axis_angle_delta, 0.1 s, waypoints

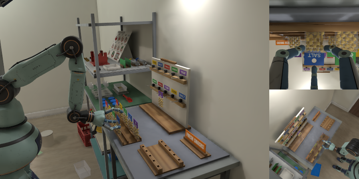R 514 -50 96, 93 -1 -38, 20 86 47, 73, tips 0 -37 147, 32 20 147, -51 30 147. Base. Camera 224 -1073 636, 35 88 -31, 93 -38 -4

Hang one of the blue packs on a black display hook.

position: 0.4 0.0 7.5; gripper: 5.8; thumb: 0.0 0.5 -0.1; index: -0.5 -0.6 -0.1; middle: 0.0 0.0 0.0
base: 0.0 0.0 0.0
